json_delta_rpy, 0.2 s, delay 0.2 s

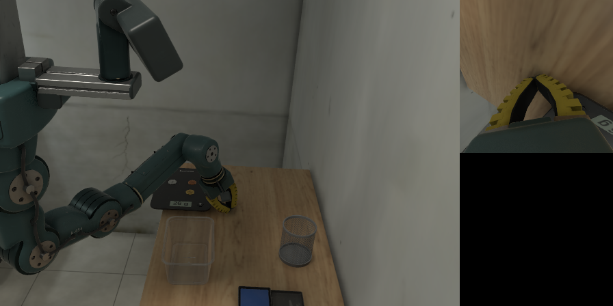R 377 410 11, 32 27 -91, -71 -57 -42, 0. Base. Camera 386 -644 775, -1 87 -49, 100 4 5

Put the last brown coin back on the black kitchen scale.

{"arm": {"position": {"x": -0.9, "y": -15.5, "z": -0.2}, "rotation": {"roll": -0.3, "pitch": 0.6, "yaw": -8.1}}}
